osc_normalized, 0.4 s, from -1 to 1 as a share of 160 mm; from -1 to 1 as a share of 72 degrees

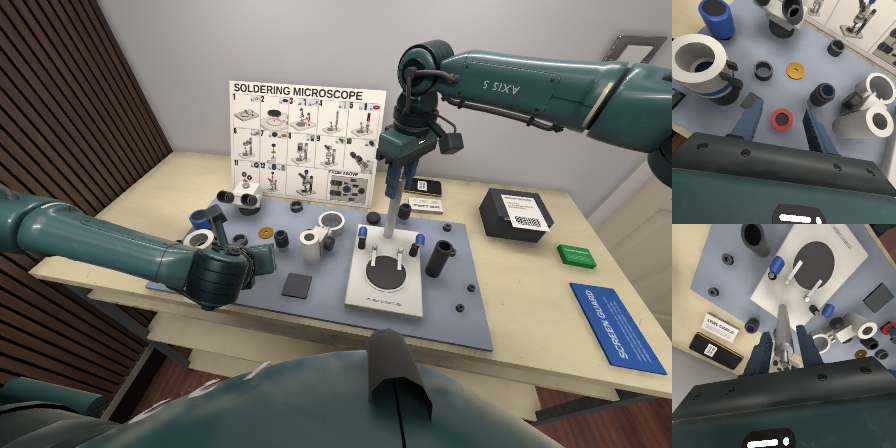R 530 -39 1027, -2 1 -100, -76 65 2, 35. L 397 240 917, 67 24 -71, 34 -94 0, 56. Base. Head 10 46. Camera 109 14 1343, 68 12 -72, 17 -99 0

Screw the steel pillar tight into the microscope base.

[0.005, 0.002, 0.000, 0.007, 0.001, 0.342, 0.37, 0.000, 0.000, 0.000, 0.000, 0.000, 0.000, -0.03, 0.000, 0.000, 0.000, 0.000, 0.000]
